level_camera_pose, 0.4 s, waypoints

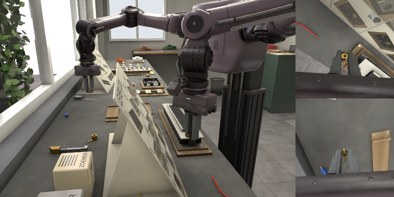R -282 279 1049, 0 100 0, 100 0 1, 12. L 120 278 567, 0 100 0, -65 0 76, 12. Base. Camera 1191, 0 30 96, 100 1 0
R430570512500600500600500501012 L530569392500600500435500576012 B500500500

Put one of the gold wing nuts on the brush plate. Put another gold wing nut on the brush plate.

R429570512500600500600500500007 L530570392500600500435500576007 B472501499
